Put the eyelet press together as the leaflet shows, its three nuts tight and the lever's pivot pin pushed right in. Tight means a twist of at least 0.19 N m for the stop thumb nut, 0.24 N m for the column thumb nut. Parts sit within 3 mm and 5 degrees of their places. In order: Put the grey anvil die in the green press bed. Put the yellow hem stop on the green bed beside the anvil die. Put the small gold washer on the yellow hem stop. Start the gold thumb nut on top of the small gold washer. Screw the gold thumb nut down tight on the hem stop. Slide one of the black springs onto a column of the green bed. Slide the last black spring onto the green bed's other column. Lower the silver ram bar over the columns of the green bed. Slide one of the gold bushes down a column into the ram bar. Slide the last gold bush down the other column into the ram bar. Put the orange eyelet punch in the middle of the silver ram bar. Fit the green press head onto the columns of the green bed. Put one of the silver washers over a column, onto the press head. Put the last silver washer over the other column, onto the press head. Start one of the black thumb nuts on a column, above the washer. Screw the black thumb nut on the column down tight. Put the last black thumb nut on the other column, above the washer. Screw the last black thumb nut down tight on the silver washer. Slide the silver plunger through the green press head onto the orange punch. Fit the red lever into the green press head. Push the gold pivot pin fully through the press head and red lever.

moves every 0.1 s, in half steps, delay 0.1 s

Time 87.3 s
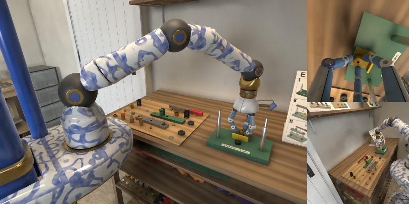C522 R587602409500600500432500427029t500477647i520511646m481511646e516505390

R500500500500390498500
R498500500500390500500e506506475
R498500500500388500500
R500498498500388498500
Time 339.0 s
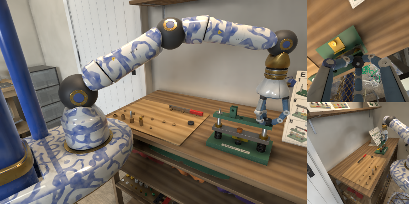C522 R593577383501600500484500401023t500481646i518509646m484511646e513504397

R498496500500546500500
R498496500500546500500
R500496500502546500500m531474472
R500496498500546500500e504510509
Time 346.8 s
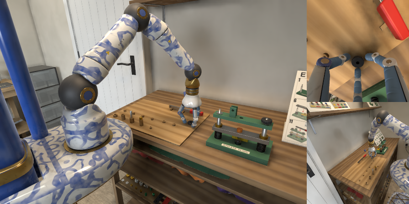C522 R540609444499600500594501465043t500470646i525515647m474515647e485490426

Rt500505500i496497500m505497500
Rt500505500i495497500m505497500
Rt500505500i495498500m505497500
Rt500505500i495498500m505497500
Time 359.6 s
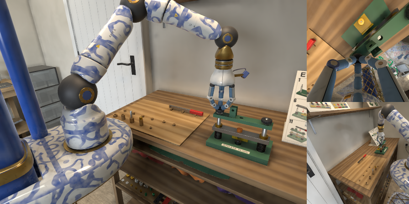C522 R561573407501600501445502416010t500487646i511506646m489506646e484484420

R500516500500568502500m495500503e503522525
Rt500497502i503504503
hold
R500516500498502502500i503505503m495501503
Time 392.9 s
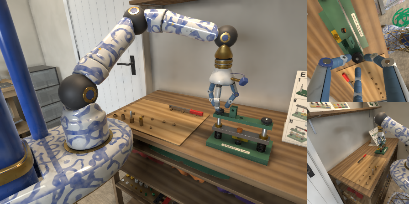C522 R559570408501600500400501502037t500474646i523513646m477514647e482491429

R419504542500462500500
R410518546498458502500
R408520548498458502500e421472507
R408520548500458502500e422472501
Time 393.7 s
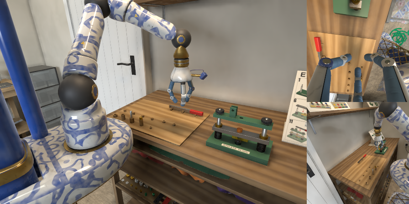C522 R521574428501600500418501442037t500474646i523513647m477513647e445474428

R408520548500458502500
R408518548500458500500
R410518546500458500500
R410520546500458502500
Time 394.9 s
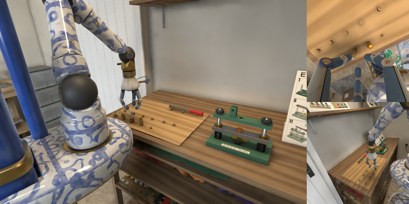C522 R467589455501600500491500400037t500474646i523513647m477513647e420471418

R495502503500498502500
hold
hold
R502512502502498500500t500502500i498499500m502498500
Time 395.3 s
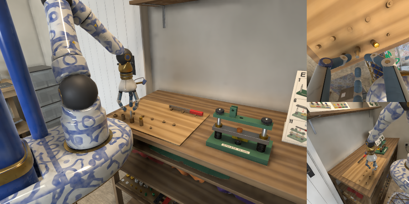C522 R465590456500600500495500400037t500474646i523513647m477513647e419471419

R503524503t500505500i496498500m505497500
R503526503i496498500
R502522500t500503499i495497498m505497498
R500514498t500512495i484491492m516491492
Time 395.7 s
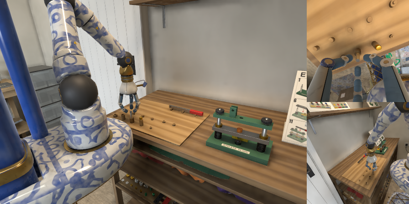C522 R465595457500600500496500400028t500478646i520511647m481511647e421473423

Rt500503499i496498498m504498498
R500500500t500507497i491495496m510495495
Rt500494503i508504504m492505504
Rt500497503i505503504m495503504
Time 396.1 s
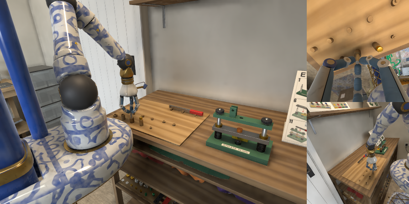C522 R465596457500600500496500400009t500485644i510506642m491506642e421474423

Rt500498501i502501502m498501502
Rt500507497i491495496m509494496
Rt500501501i500500501m500500501
Rt500501502i500500502m501500502
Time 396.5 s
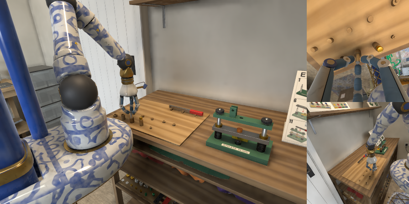C522 R465596457500600500496500400010t500485644i511506644m490506644e421474423

Rt500499501i501500501m500500501
Rt500508496i490494495m510494495
Rt500502500i499500500m501499500
Rt500499501i502501501
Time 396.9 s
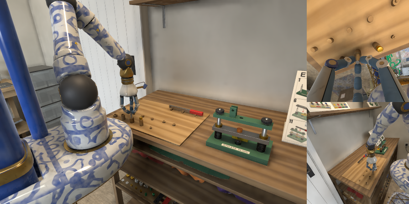C522 R465596457500600500496500400008t500486645i510506645m491505645e421474423

Rt500504498i495497497m505497497
Rt500510494i487492492m513492491
Rt500508496i489494494m511494494
Rm509495495
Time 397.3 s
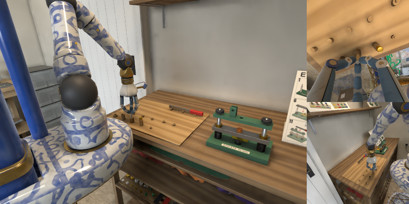C522 R465596457500600500496500400007t500487645i510506645m491505645e421474423

hold
R500496500
R500480500e490496488
R502460498500498500500
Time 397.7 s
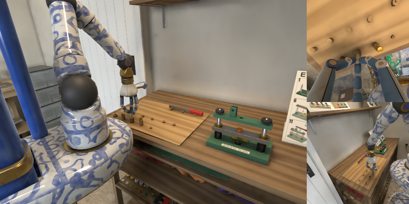C522 R465595457500600500496500400007t500487645i510506645m492505645e420473422

R509440496500490500500
R521428490500478500500t500509496i489493494m511494494
R542438476500456500500t500510495i487492492m513493492
R561456466500436500500t500512494i486491491m514492491
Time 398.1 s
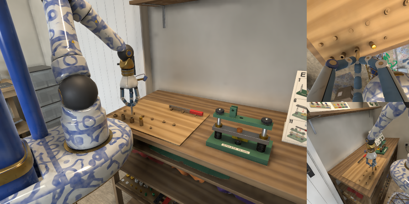C522 R468582455500600501509501400007t500487645i510506645m492505645e424466411

R570470462498428500500
R570474462498426498500
R570474462500426498500
R572476460500426498500
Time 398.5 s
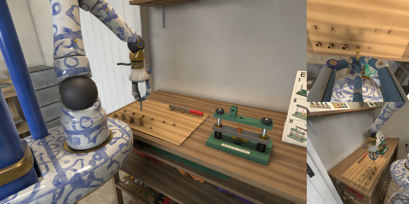C522 R481576448499600501553501415006t500487645i510505645m492505645e434462406

R570476462498426498500
R568476461498426500500
R570476462498424500500
R570478462500426498500
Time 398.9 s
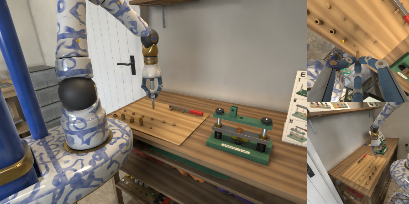C522 R497570439499600501590501457006t500487645i510505645m492505645e443461401

R570476462500426498500
R570476462498426498500
R570478462498426498500
R570476462500426500500
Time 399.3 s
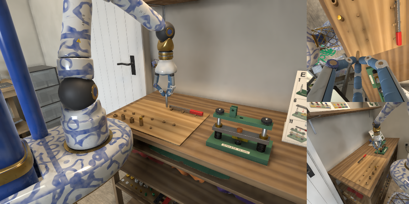C522 R514565430500600500598500519006t500487645i510505645m492505645e451461401

R570476462500426500500
R570476462498426498500
R570476462498424498500e536512512
R570476462500424498500
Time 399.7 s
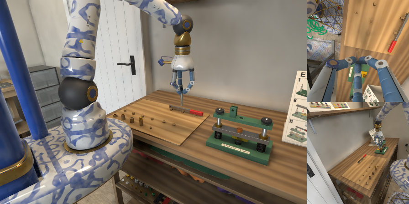C522 R530559421500600500572500569006t500487645i510505645m492505645e459463403

R570478462500426498500
R570478462500426498500
R570476462498426498500
R570476462498426498500
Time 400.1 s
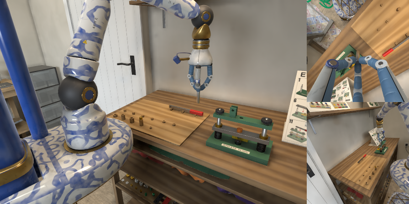C522 R545554413500600500524500597006t500487645i510505645m492505645e470467402

R568478461500426498500
R568480460500426498500
R570484460500426498500
R570488462500426498500
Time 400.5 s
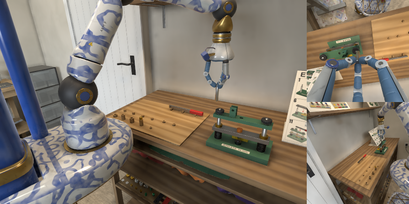C522 R560550404500600500468500595006t500487645i510505645m492505645e483472399

R570494462500426498500e559536484
R565502463500430498500
R544530475500452498500
R521554486500474498500
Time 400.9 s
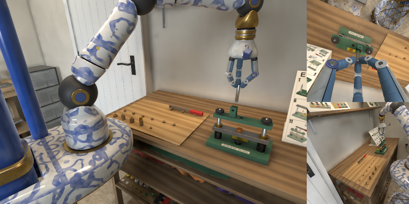C522 R574549397500600500427500569006t500487645i510505645m492505645e493479396

R507554495i485491490m513491491
R502542500
R500522500
hold
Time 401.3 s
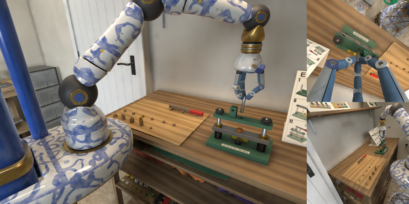C522 R577560395500600500420500560006t500487645i510505645m492504645e497482396

hold
hold
R500500502
R500504502498500500500
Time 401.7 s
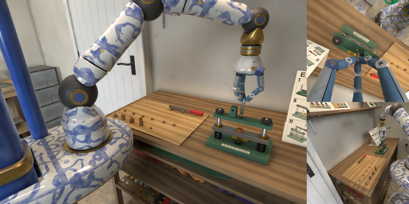C522 R577561396500600500420500560006t500487645i510505644m492504645e497482396

R500508500498500498500
R500510500498500498500
R498510500498500498500
R500510500
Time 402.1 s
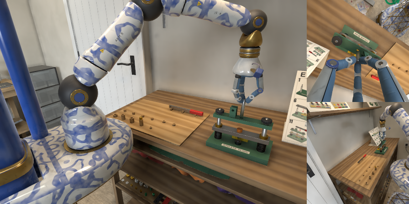C522 R577563396502600499420502560006t500487645i510505644m492504645e496482396

R500508500
R500508500
R500506500
R500508500
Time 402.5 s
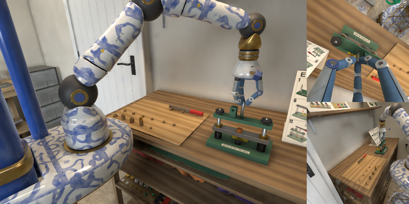C522 R577565396502600499420503560006t500487645i510505644m492504645e497482397

R498510500
R498510500
R500510500
R500510500
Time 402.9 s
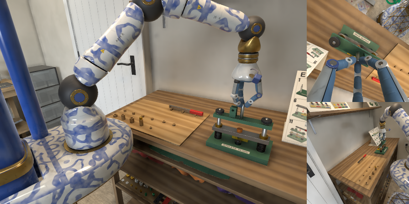C522 R577567396502600499420502560006t500487645i510505644m492504645e497482397

R500510500
R500510500
R500510500
R500510500
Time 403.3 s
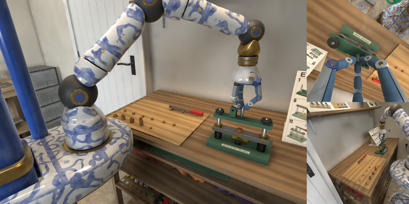C522 R577569396502600499420502560006t500487645i510505644m492504645e498483397

R500510500
R500510500
R500510500
R500510500
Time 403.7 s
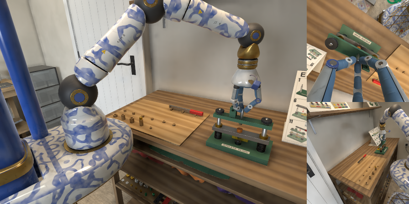C522 R577572396502600499420502560006t500487645i510505644m492504645e498484397

R500510498
R500510498
R500510500
R500508500
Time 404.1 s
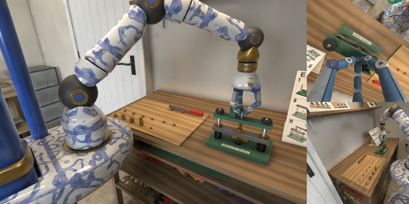C522 R577574395502600499420502560006t500487645i510505644m492504645e499484397

R498508500
R498508500
R500506500i486490491
hold
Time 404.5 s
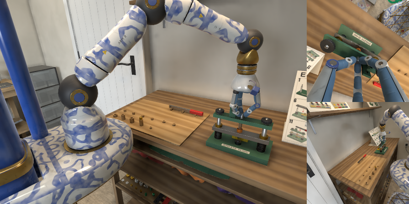C522 R577576395502600499420503560006t500487645i510505644m492504645e499485397

R500500500
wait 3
R500500500
hold
Rt500507497i492494495m507496496
Rt500501500i499499500m501500500
Rt500499500i501500500m499500500
Rt500499500i501501500m499501500
Rt500499499i501501499m499501499
hold
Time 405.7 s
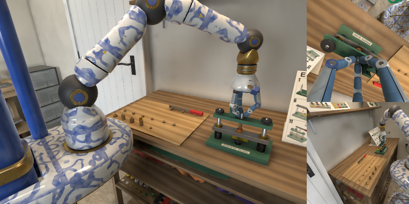C522 R577576396502600499420503560010t500485646i511506645m490505645e499485397

hold
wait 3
R500490500
R500474500
R497454503500502500500i501500501m498501501
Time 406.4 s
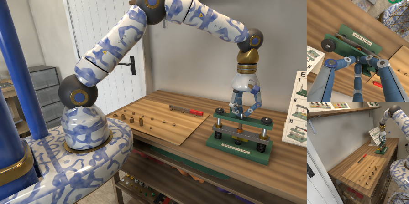C522 R577573396502600499420503560011t500484645i512507644m490506644e498484397

R496432509500506500500t500499501i502501501m496502501
R489436530500516500500i503502502m496502502
R476466564500534500500t500498501m497502501
R466498589502548500500
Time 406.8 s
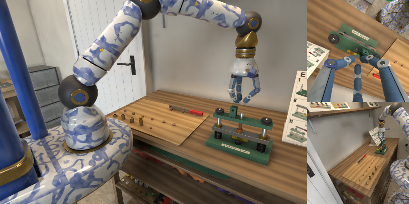C522 R574562403503600498429503571017t500483646i514508646m486508646e493480400

R465520595502552500500
R466532591502550502500
R466542591502548502500e484516556
R467548587502548502500m499500500
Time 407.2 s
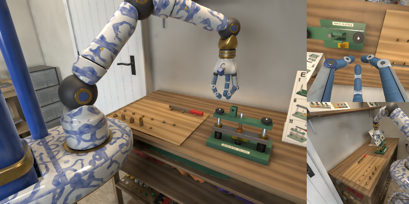C522 R567567421502600499457502590019t500482646i515509646m485509646e490480407

R467550587502548500500
R467550585502548500500
R467550587502548500500i501500500
R467550587502548500500
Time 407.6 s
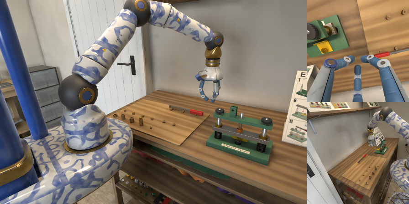C522 R559580442501600499497501600019t500482646i515509646m484509646e486487422

R467550585502548500500
R467548585502548500500e484542556
R467548587502548500500
R468548583502546500500
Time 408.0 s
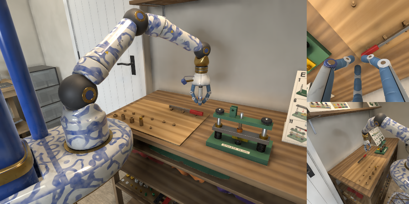C522 R551590462500600499533501594020t500482646i516509646m484509646e482496434

R472544574502542500500
R476536562502534500500
R482526547502526500500
R490516528500516500500
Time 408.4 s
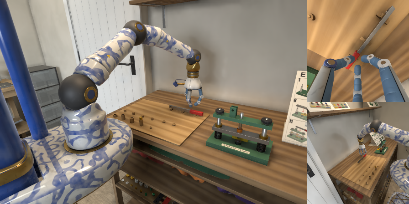C522 R546599476500600500557500582020t500482646i516509646m484509646e480504441

R496508511
hold
R500498498502500500500
R500498500
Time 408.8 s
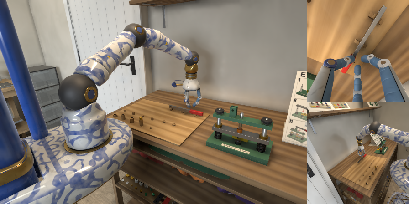C522 R545600477500600499559501581020t500482646i516509646m484509646e480505442

Rt500489500i491495500m509495500
hold
Rm507496500
hold
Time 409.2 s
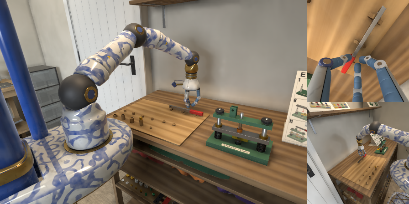C522 R545600477500600500559500580016t500473646i509505647m491505646e480505442

hold
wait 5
R490500506
R479504512
R477516513500502500500
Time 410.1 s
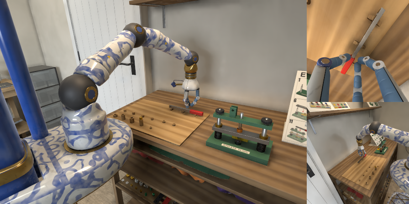C522 R543600478500600500559500580014t500471646i507504647m492504646e478505442

R481526510
R491528504
R498524502
R500516500
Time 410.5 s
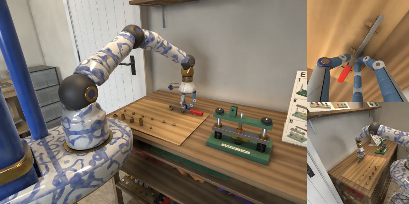C522 R541606480500600500560500580014t500471646i507504647m492504646e478507444

hold
hold
R499502496t500502500i498499500m502499500
Rt500504500i496499500m504498500
R498500498t500504500
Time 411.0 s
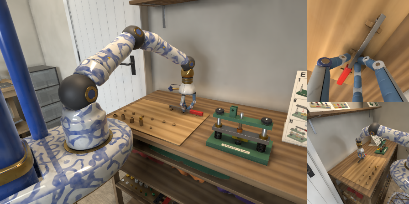C522 R541606479500600500560500580013t500472646i506503646m492504647e478507444

Rt500504500i501501500
Rt500504501m503499499
Rt500504501
Rt500505500
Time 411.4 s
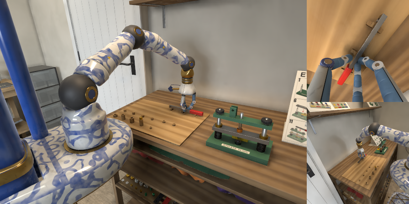C522 R541606479500600500560500580009t500478647i507504647m493504648e478507444

Rt500506500
Rt500502499i499499499m504498498
Rt500509495i489493493m514492491
Rt500517491i480488486m523487483
Rt500519491i478487484m524486481
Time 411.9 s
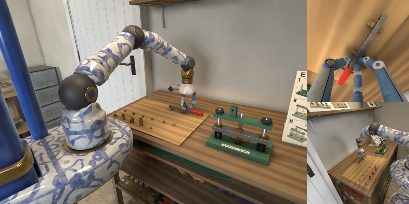C522 R541606479500600500560500580005t500481646i506503646m495503647e478507444

Rt500515493i482490487m520489485
R500496500
R500486500i483490488
R500474500
R500468500t500516491i480489485m522487483
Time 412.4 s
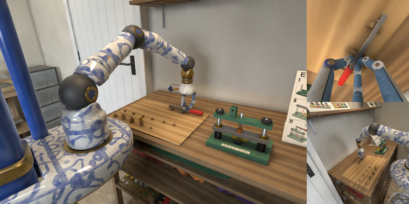C522 R540605479500600500560500580004t500482646i506503646m495503647e477505443

R500470500t500515492i481490486m521488484
R500480500t500517491i479488484m523487482
Rt500519490i477487482m526485479
Rt500520489i476486480m527485478
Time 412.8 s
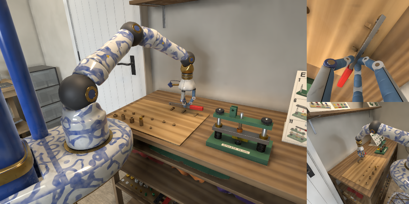C522 R540600480500600500560500580004t500482646i506503646m495503647e476504442

hold
R501496496
R508488483e498494498
R517480467
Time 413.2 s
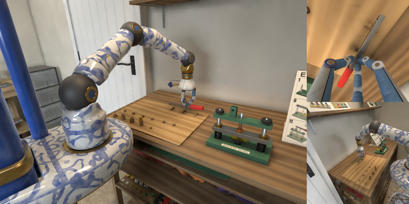C522 R541600479500600500560500580004t500482646i506503646m495503647e476503442

R528468447
R538460430502500502500
R544454420
R547450414502500502500
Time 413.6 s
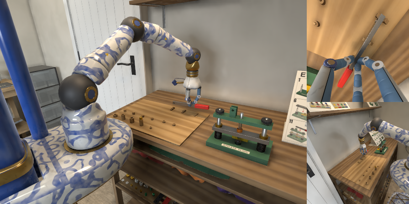C522 R547594469499600501560500580004t500482646i506503646m495503647e479498438

R548450412
R546450412e525478462
R546450412502500502500e525484462
R548450412
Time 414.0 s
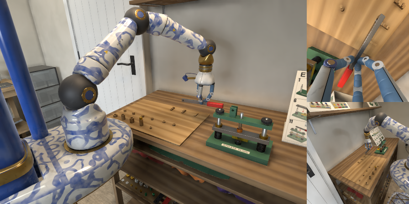C522 R557584449498600502560500580003t500482646i506502646m495503647e485492428

R548450410
R548450412500500502500
R547450414502500502500
R548452412
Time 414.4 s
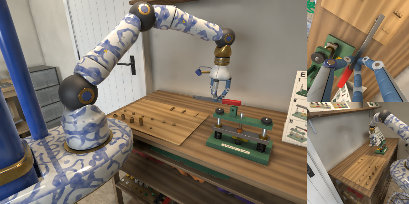C522 R567573430497600503560500580003t500482646i506502646m495503647e491489419

R548452410502500502500
R548454410
R549464408502500500500
R549474408502500500500
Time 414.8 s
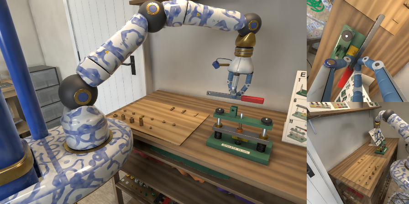C522 R579562408495600504560500580003t500482646i506502646m495503647e503492404

R548492412502500502500e550546447
R544512421
R533520442
R519518459
